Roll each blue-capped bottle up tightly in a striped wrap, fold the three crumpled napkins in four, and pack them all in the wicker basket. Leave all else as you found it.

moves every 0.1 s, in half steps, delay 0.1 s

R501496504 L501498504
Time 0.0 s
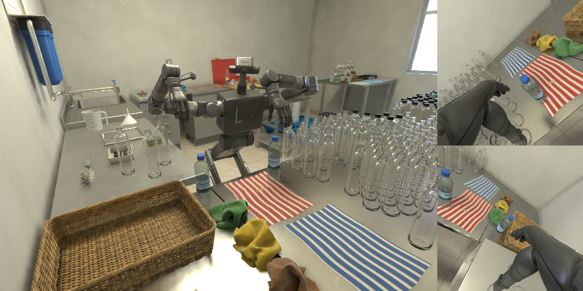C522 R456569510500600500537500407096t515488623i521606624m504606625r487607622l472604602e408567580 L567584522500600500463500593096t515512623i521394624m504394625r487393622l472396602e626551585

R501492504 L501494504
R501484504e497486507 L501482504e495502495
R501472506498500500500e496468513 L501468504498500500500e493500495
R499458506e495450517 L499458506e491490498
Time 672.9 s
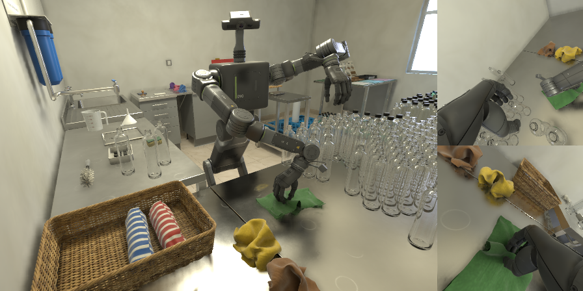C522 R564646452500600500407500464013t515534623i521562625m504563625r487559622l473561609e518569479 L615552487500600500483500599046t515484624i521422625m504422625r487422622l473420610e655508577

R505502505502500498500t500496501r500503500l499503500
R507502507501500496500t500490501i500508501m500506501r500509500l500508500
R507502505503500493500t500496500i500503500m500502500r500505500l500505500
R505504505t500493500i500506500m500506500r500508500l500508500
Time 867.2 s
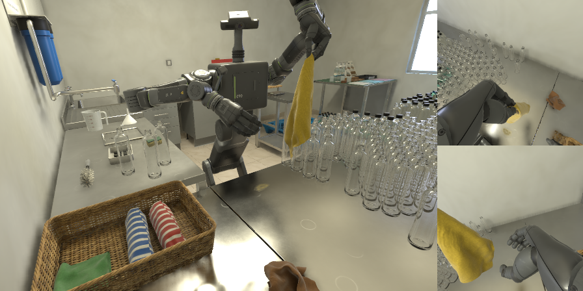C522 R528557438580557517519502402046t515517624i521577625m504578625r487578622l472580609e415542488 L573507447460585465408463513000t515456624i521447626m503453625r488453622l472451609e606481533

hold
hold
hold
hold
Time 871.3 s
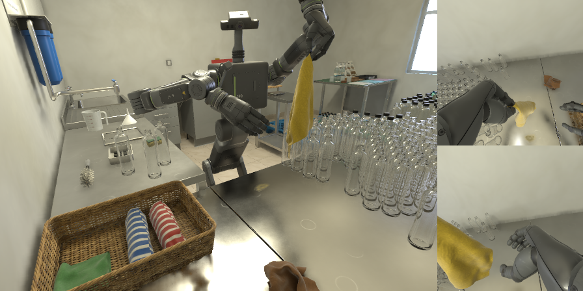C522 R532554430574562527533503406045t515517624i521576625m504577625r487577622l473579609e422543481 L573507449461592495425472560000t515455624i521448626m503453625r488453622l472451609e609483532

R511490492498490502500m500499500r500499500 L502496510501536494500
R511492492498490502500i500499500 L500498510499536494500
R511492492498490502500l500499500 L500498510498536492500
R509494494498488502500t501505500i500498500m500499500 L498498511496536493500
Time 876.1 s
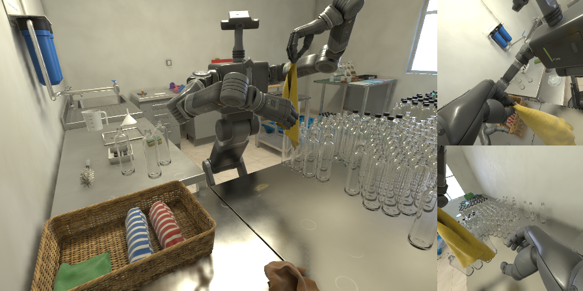C522 R548551433528562574594500465034t515522624i521571625m504572625r487572622l473574609e464546461 L568509472474597498593524473000t513454623i521448626m502450627r488453622l472451609e620513522

hold
hold
hold
hold
hold
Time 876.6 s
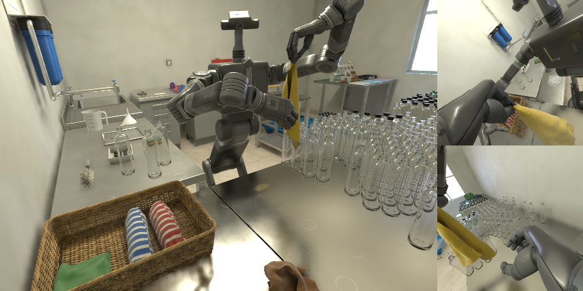C522 R548551433528562574594500465034t515522624i521571625m504572625r487572622l473574609e464546461 L568509472474597498593524474000t513454623i521448626m502450627r488453622l472451609e621513522

hold
hold
hold
hold
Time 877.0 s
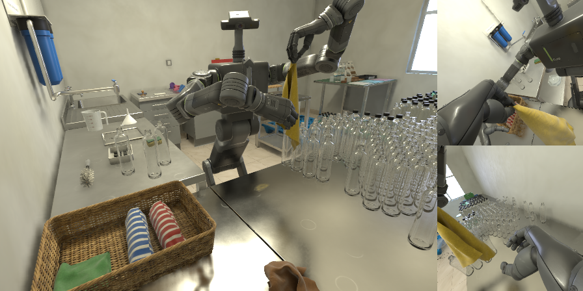C522 R548551433528562574594500465034t515522624i521571625m504572625r487572622l473574609e464546461 L568509472474597498593524474000t513454623i521448626m502450627r488453622l472451609e621513522

hold
hold
hold
R506498511500498500500r500499500
R512498518500494500500l500499500
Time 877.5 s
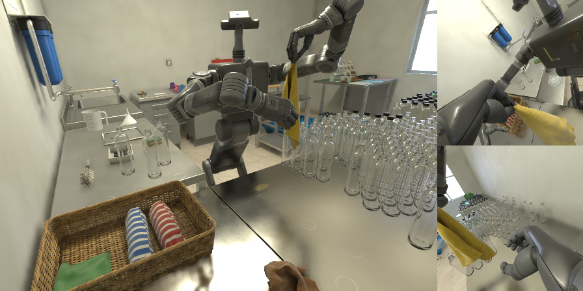C522 R548551433528562574594500465034t515522624i521571625m504572625r487572622l473574609e464546461 L568509472474597498593524474000t513454623i521448626m502450627r488453622l472451609e621513522

R518498527502490500500m500499500
R521498533502486500500m500501500r500499500l500498500e516498499
R526498540502484500500t500505500i500497500m500499500
R527498543500482500500t500502500i500498500m500498500r500499500
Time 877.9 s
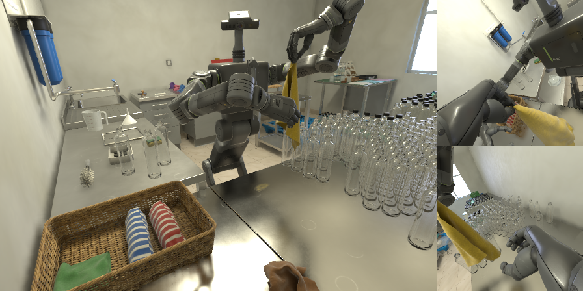C522 R551551438522561576596500472034t515523624i521571625m504572625r488571622l473573609e466546461 L568510472474597498593524474000t513454623i521448626m502450627r488453622l472451609e621513522

R530498545502482500500t500504500i500498500m500498500
R528500545502482500500t500499500r500499500l500499500
R527500542502484500500m500499500
R524500538502484500500
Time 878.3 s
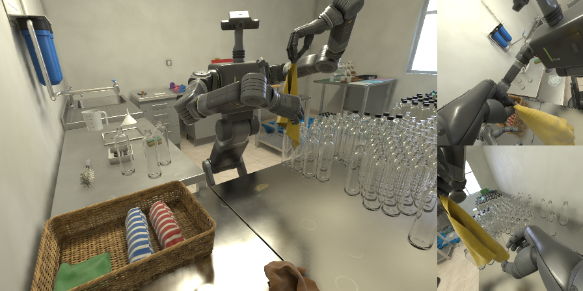C522 R556551446513560579599500484029t515525624i521569625m504570625r488570622l473572609e471547460 L568509472474597498593524474000t513454623i521448626m502450627r488453622l472451609e620513522

R518498531502488500500
R513498524500492500500
R507498513500496500500
R504498507
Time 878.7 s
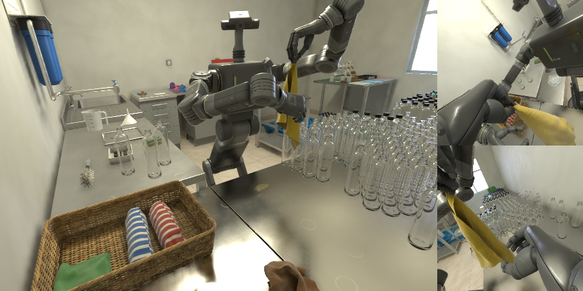C522 R559551451507559580600500492030t515524624i521569625m504569625r488570622l473572609e475548460 L568509472474597498593524474000t513454623i521448626m502450627r488453622l472451609e620513522

hold
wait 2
R501500504t500501500r500499500
R501506506r500498500l500498500
R502512510t500505499i500497500m500499500
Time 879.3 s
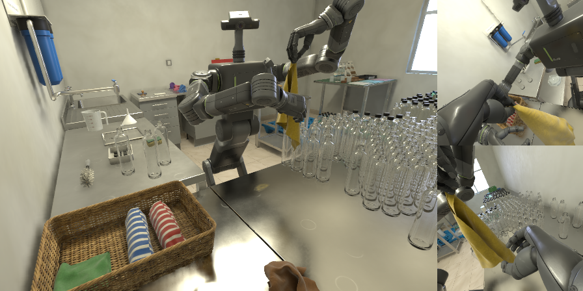C522 R560552452506559581600500492029t515525624i521569625m504569625r488569622l473572609e476548460 L568509472474597498593524474000t513454623i521448626m502450627r488453622l472451609e620513522

R502514512t500502500i500498500m500498500r500498500
R503516516t500503500i500498500m500499500l500499500
R502518518t501508499i500496499m500498500l500498500
R500518522t500501500i500499500m500499500r500499500
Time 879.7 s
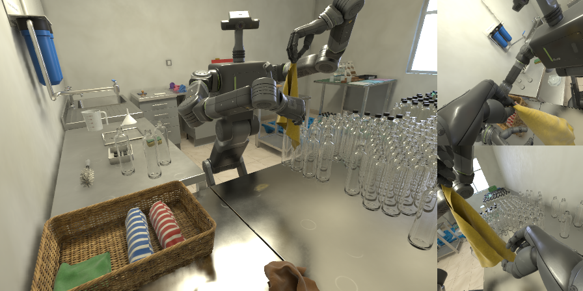C522 R560555454506559581600500492024t515528624i521566625m504567625r488567622l473570609e475550461 L568509472474597498593524474000t513454623i521448626m502450627r488453622l472451609e620513522

R498514523t500498500m500499500e484508503
R497512525m500499500
R497510527
R498510529
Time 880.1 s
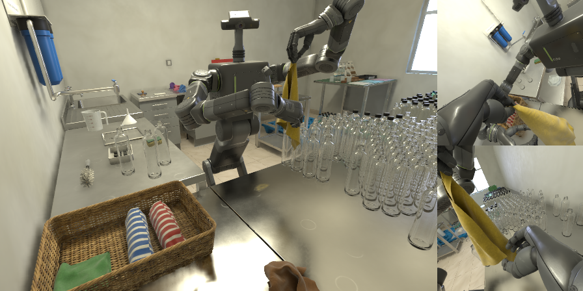C522 R560558458506559581600500492023t515528624i521565625m504566625r488566622l473568609e472552462 L568509472474597498593524474000t513454623i521448626m502450627r488453622l472451609e621513522

R495506527
R495502526
R495500524
R496500519
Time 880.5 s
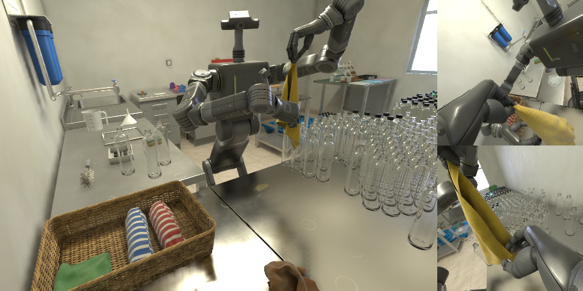C522 R559560463506559581600500492023t515528624i521565625m504566625r488566622l473568609e468555463 L568509472474597498593524474000t513454623i521448626m502450627r488453622l472451609e621513522

R497500515
hold
hold
R501498504
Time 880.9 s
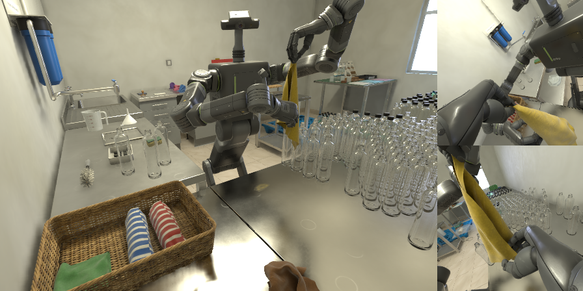C522 R558560465506559581600500492023t515528624i521565625m504566625r488566622l473568609e466556463 L568509472474597498593524474000t513454623i521448626m502450627r488453622l472451609e621513522

hold
hold
hold
hold
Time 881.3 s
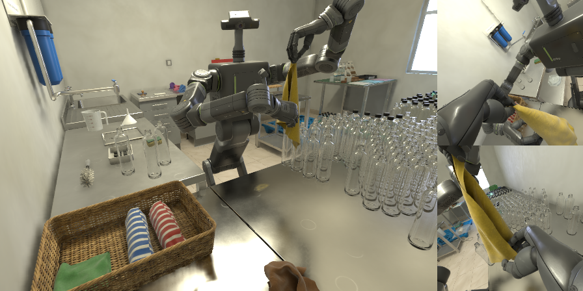C522 R558560465506559581600500492023t515528624i521565625m504566625r488566622l473568609e466556463 L568509472474597498593524474000t513454623i521448626m502450627r488453622l472451609e621513522

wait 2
R503498505t500501500r500496500l499496500
R504498509t500506499i500497499m500499500r500494500l499494500
R504500511t500501500i500498500m500498500r500498500l500498500
R504500509t500503500i500496500m500495500r500496500l500496500
Rt500502501
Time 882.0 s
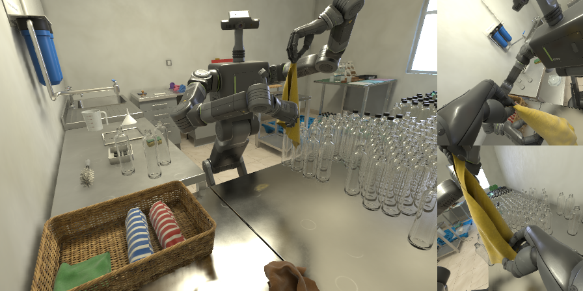C522 R559560466506559581600500492018t515531624i521563625m504565625r488562622l472564609e466556463 L568509472474597498593524474000t513454623i521448626m502450627r488453622l472451609e621513522

Ri500496500m500495500
Rt500503500i500496500m500495500r500496500l500497500
Rt500505500i500496500m500495500r500495500l500494500
Ri500495500m500495500r500495500
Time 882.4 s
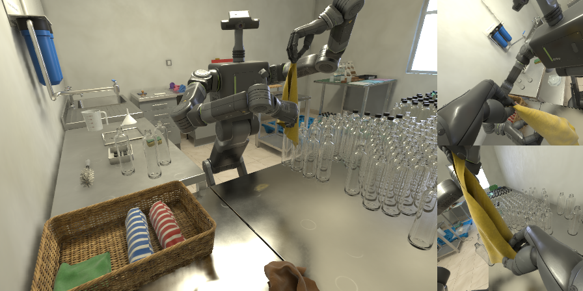C522 R559560466506559581600500492011t515533624i521559625m504559625r488558622l472560609e466556463 L568509472474597498593524474000t513454623i521448626m502450627r488453622l472451609e621513522

Rt500504500i500495500m500495500r500494500l500494500
Rt500505500i500495500m500495500r500494500l500494500
Ri500495500m500495500r500494500l500494500
Rt499505500i500495499m500495500
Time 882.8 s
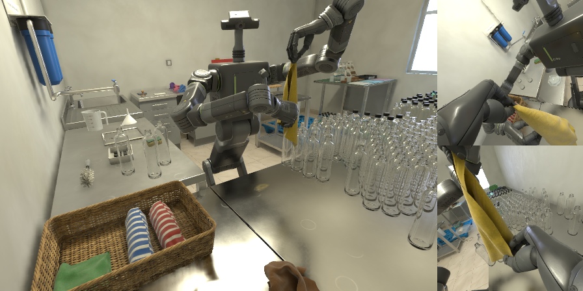C522 R559560466506559581600500492000t516539624i521553626m504552625r487551622l472553610e466556463 L568509472474597498593524474000t513454623i521448626m502450627r488453622l472451609e621513522

Rt500507500i500494499m500495500
Ri500494498
Rt501516494i499491497m500495497
Rt503530488i498483493m501491495
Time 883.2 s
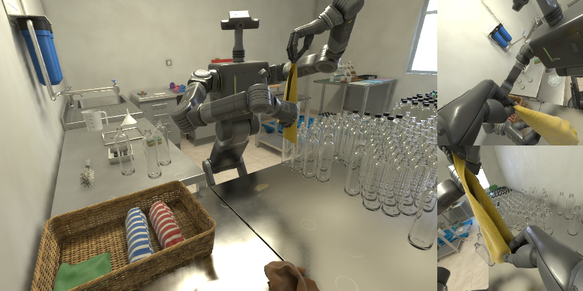C522 R559560466506559581600500492000t515539626i522552626m504549627r488547622l472549610e466556463 L568509472474597498593524474000t513454623i521448626m502450627r488453622l472451609e621513522

Rt504538482i497478490m501489493
Rt505537483m501489494
hold
hold
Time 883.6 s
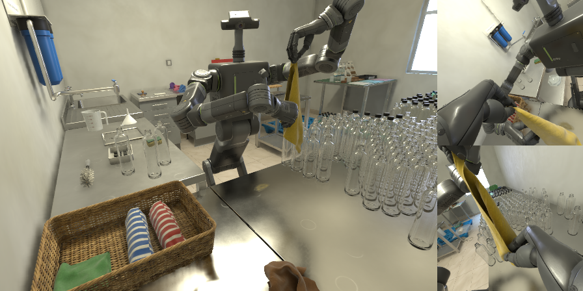C522 R559560466506559581600500492000t515541626i521551626m507550627r488547622l472549610e466556463 L568510472474597498593524474000t513454623i521448626m502450627r488453622l472451609e621513522

hold
hold
hold
hold
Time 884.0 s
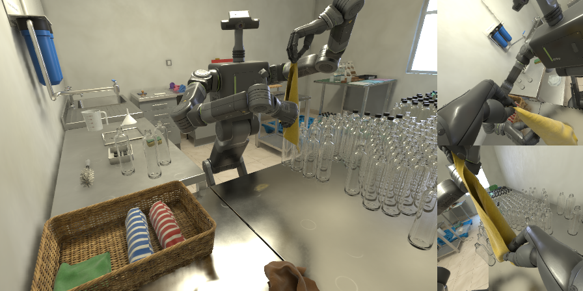C522 R559560466506559581600500492000t516542626i522550626m508550627r488547622l472549610e466556463 L568509472474597498593524474000t513454623i521448626m502450627r488453622l472451609e621513522

hold
hold
hold
hold
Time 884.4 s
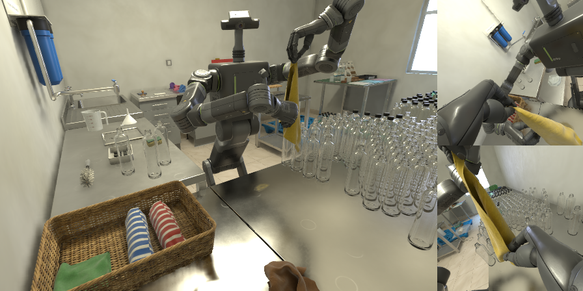C522 R559560466506559581600500492000t516542626i522550626m508550627r488547622l472549610e466556463 L568509472474597498593524474000t513454623i521448626m502450627r488453622l472451609e621513522

hold
hold
R500496502500502500500 L500498502498496498500
R500494500500504498500 L502498500500490498500
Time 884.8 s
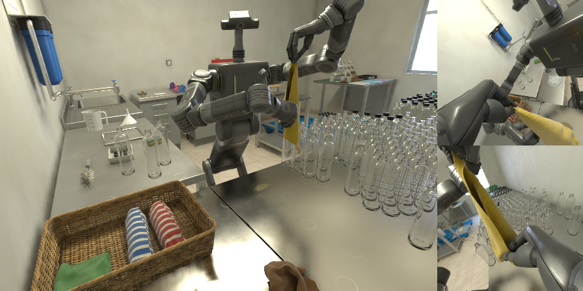C522 R559560466506559581600500492000t516542626i522550626m508550627r488547622l472549610e466556463 L568509472474597498593524474000t513454623i521448626m502450627r488453622l472451609e621513522

R498494498500506498500 L506498499499482496500
R497494496500508498500 L505500497501476496500
R496492493502510498500 L507502494501472496500
R494492491502512498500 L507502493501470496500e522496518
